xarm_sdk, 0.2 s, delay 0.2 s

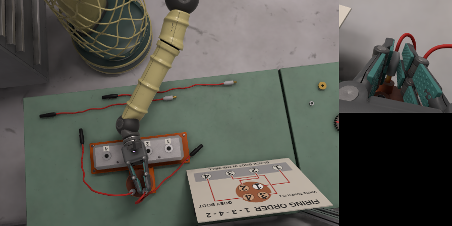R 736 -746 195, 68 -70 24, -72 -70 1, 17. Camera 779 -643 1175, -8 16 -98, 89 45 0
arm.set_servo_cartesian([736.3, -745.8, 194.8, 2.3, -76.3, 131.8])
arm.set_gripper_position(127)

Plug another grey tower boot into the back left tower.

arm.set_servo_cartesian([736.6, -745.8, 191.5, 2.6, -76.3, 131.5])
arm.set_gripper_position(0)
